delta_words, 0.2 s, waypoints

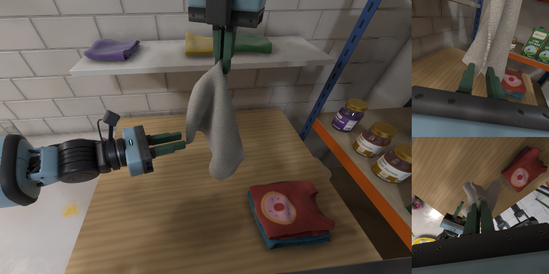R 32 146 342, 1 100 1, 92 -1 -40, 5. L -67 318 308, 91 13 40, 40 1 -92, 22. Base. Head -6 45. Camera 1393, 0 70 71, 100 0 0

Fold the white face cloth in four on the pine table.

R right 0 tipaway 0 close 5 L right 16 down 2 away 9 tipaway 0
